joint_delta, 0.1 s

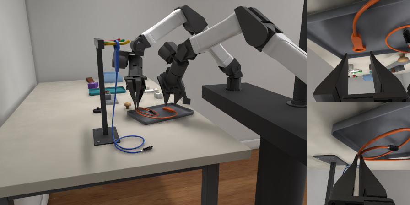R joints 4 43 79 46 50 -69, 527 -190 45, 12 65 -75, -98 22 3, 4. L joints 54 55 60 28 74 -20, 386 -199 46, 12 -63 -77, 98 19 0, 40. Camera 643 805 331, -18 -95 -26, -98 19 -3

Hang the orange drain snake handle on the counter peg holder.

R500500500500500500498 L504528469513515507500
